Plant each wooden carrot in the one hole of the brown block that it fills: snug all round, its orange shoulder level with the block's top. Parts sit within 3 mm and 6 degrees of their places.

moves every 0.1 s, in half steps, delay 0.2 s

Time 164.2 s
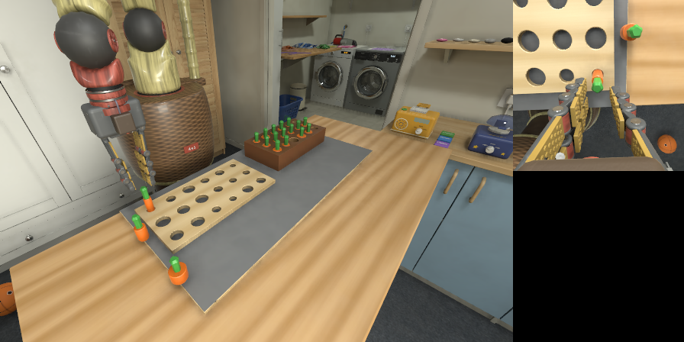C533 R428579358500600501432500427029e416426422

R501508502
hold
hold
hold
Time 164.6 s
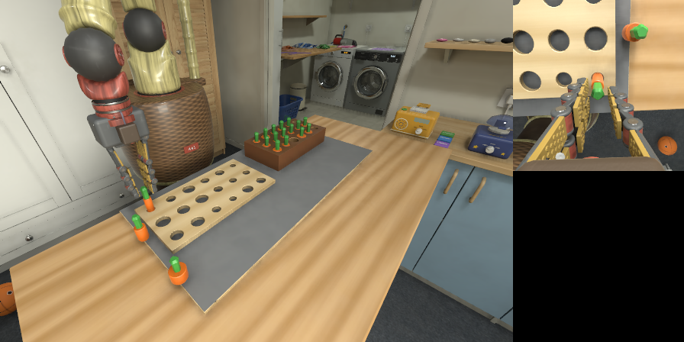C533 R428583358499600500432500427021e416428419

R499498503
hold
hold
hold
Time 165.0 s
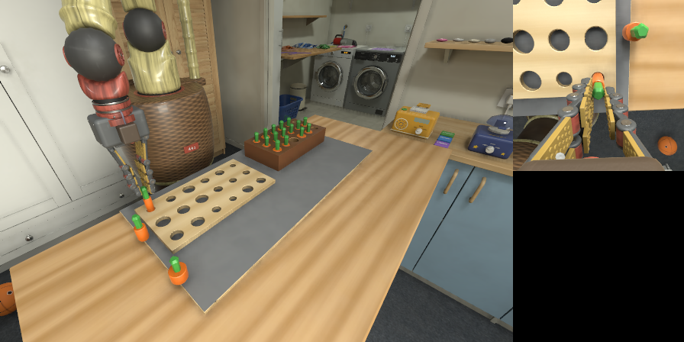C533 R428583359499600500432500427014e416428419

hold
hold
R500496504
hold
hold
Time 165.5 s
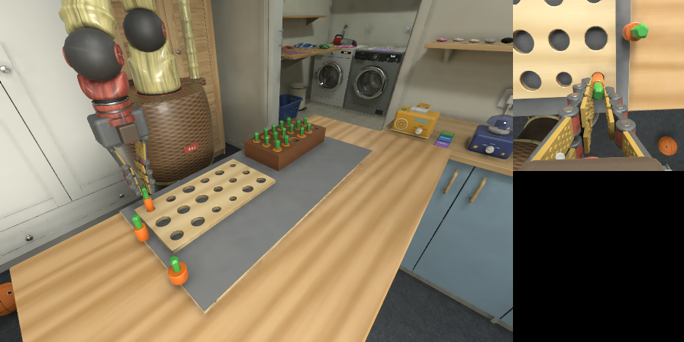C533 R428583359499600500432500427013e416428419

hold
R501480502
R503462505
R513434518
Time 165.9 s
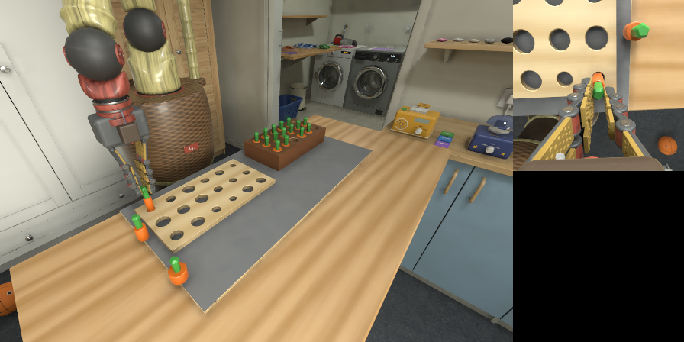C533 R428583359499600500432500427013e416428419

R528420535
R547426556
R562446572
R570464582
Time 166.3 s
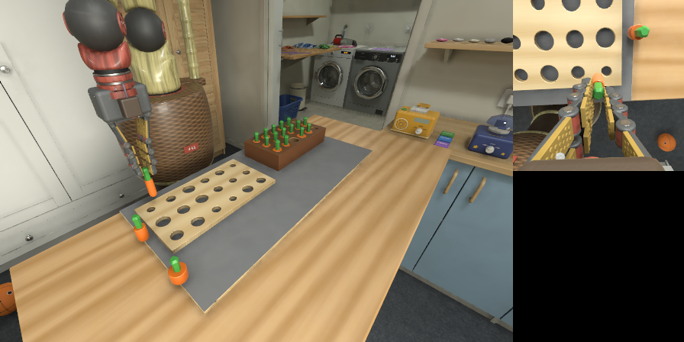C533 R432570363499600499432499427013e416421428

R574478584
R575486586503500498500
R575488586
R575488586
